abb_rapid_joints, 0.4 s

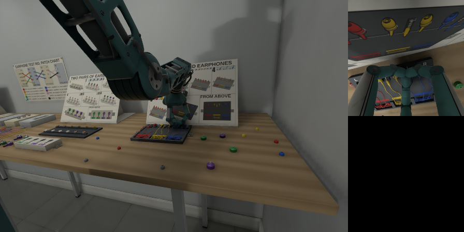R joints -54 30 69 31 -72 129, 338 446 17, 0 0 -100, 22 -98 0, 0, tips 0 -8 137, 6 3 136, -7 4 136. Torso joints 685. Base. Camera 195 -172 255, 20 93 -30, 97 -24 -10
MoveAbsJ [-54.0,30.1,68.8,30.6,-72.5,128.8], vmax, fine, tool0;
g_MoveTo 0.0;
Set_thumb [0.0,-8.1,136.6];
Set_index [6.1,3.5,136.4];
Set_middle [-6.8,3.9,135.6];
Set_torso [685.2];
Set_base [0.0,0.0,0.0];

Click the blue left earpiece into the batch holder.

MoveAbsJ [-53.2,28.6,72.6,30.5,-74.8,129.3], vmax, fine, tool0;
Set_thumb [0.0,-5.9,135.0];
Set_index [3.3,1.8,134.6];
Set_middle [-5.5,2.8,134.2];
Set_base [0.1,0.0,0.0];
